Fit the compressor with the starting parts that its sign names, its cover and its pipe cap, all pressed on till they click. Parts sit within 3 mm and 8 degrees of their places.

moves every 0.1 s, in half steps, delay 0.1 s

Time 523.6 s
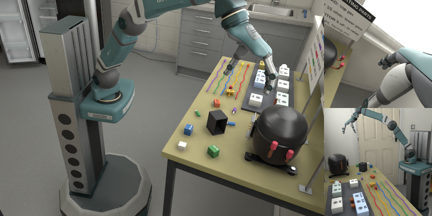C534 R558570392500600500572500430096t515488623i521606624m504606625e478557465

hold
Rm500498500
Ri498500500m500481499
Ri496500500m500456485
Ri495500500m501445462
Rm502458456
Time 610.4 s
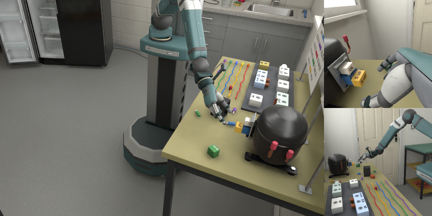C534 R567634447569563464453500411052t515502624i515592625m506544574e524537550

R469480595
R471484595
R471488595
R473494598
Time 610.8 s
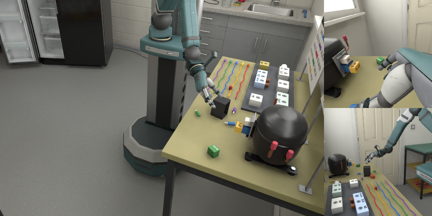C534 R560630467569563463453499412054t515500624i515593625m506544574e520526561

R478500592
R499512560502496500500
R517522526502494500500
R518518504
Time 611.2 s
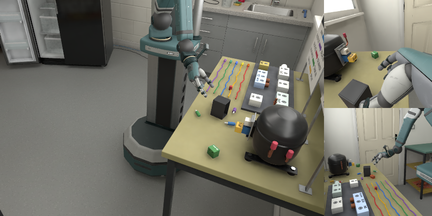C534 R557631483569563465455500411054t515500624i515593625m506544574e519523566

R508506501
hold
hold
R517514492498498498500t500503500i500499500
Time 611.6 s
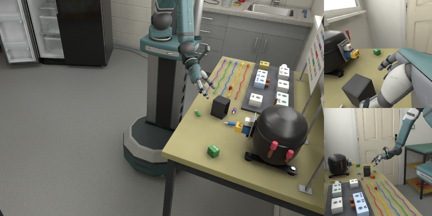C534 R559632483570563466456500410054t515500624i515593625m506544574e520523565

R530528487497498494500t501508501i501494501m500500499
R536534484497498494500t500503500i500499500m500499500
R534530484497498494500i500499500
R525522489498498496500m500500501
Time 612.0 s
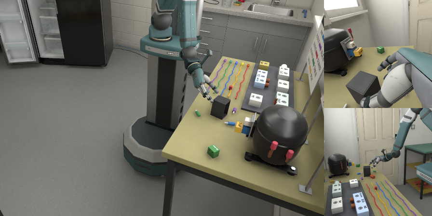C534 R565638480572560466457500410047t515505624i515590626m506544574e525530558

R515514494500498500500t500499500
R506506499
hold
R500500500
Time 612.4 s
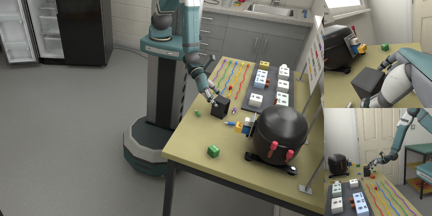C534 R568640479573559467458500409049t515503624i515591625m506544575e526532557

hold
Rt500506500i500495500
hold
Ri500495500
Rt500505500i500495500
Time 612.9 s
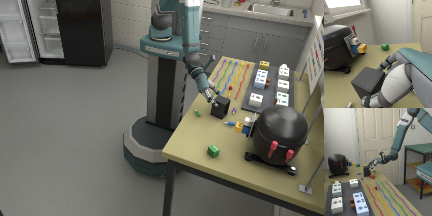C534 R568640479573559466458500409042t515508624i515586625m506544575e526532557

Rt500505500i500495500
Ri500495500
Rt500504500i500495500
Rt500499500i500495500
Rt500502500i500497500m500500499
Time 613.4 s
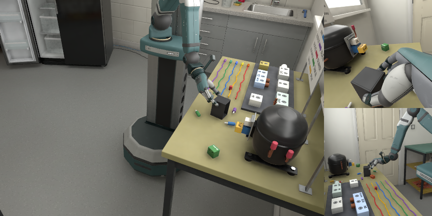C534 R568640479573559466458500409035t515512624i515580626m506544575e526532557

Rt500503500m500500497
Rt500506500i500497500
R500498500503496508500t501506500m500500497
R502498498508492519500m500500497
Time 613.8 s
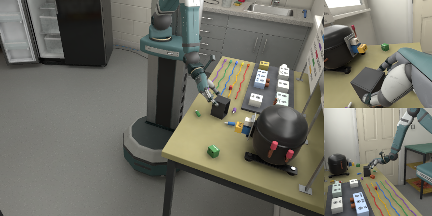C534 R568640479572561468459500409034t515513624i515580626m506544572e526531557

R502496496511488527500i500496500m500500497
R502496496513482532500t500504500
R504498496510480533500
R504498496510478533500
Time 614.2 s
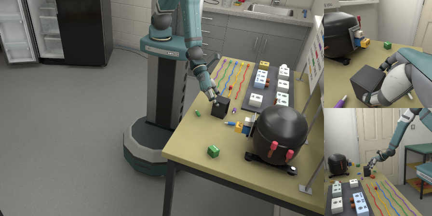C534 R568640479560578481470499404034t515513625i515580626m506544569e524528561

R504500496507480527500
R502500498504486519500
R502500500503492510500
hold
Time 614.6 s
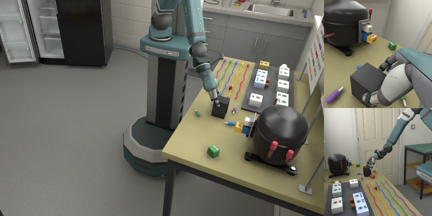C534 R568640479549587490481500402034t516513625i515580626m506544569e524527562

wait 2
Rt499502500i500498500
R498500500t500501500i500501500
Rt500498500i500502500
R498498500t500496500i500504500
R496490500t500490500i500510500m500500501
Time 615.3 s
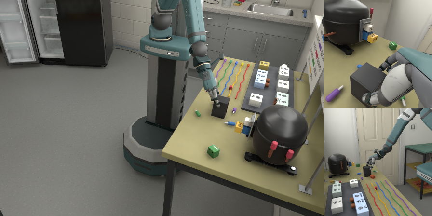C534 R568640479549587491481500402037t516511625i515582626m506544569e524527562

R490482501500502498500t500492500i500508500m500500503
R483474504497508494500m500500504
R477472508496514485500m500500504
R475480511492518479500
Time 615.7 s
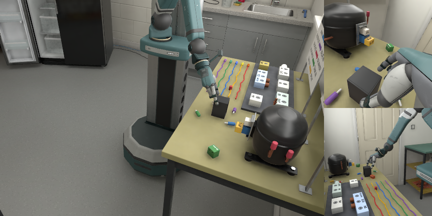C534 R565635479553584486476499403048t516503625i515590626m506544573e522524565

R474494513491522475500
R474512515489522469500
R476526515489522469500
R482528514491518473500
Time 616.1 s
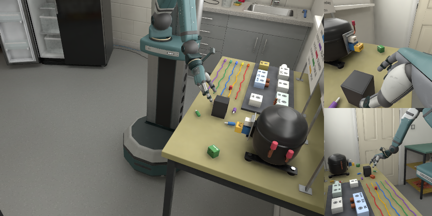C534 R560636482566570471460499408049t516503625i515590626m506544574e521525563

R487522511492512479500
R493512505495506487500
R498504502498502496500m500500501
hold
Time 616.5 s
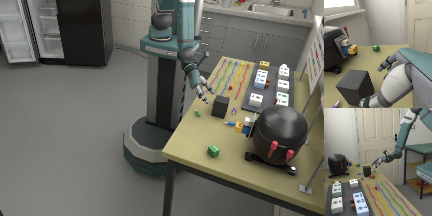C534 R559639483570561464455500411049t516503625i515590626m506544574e522528560

hold
R515512494500498500500t500503500i501498500
R530526485500494502500
R536532482502494502500t499500500i500501500
R534530484502494500500t500503500i500498500m500500498
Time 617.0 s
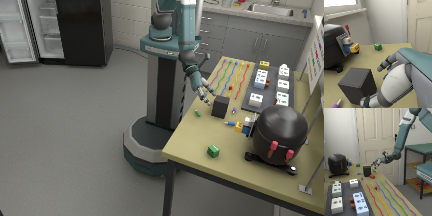C534 R563643481571562466457500410046t516505625i516588626m506544575e525532556

R525522489500496500500t500501500m499500500
R515512494t500503500m500500499
R506504497t500501500m500500501
Rt500503500i500498500m500500499
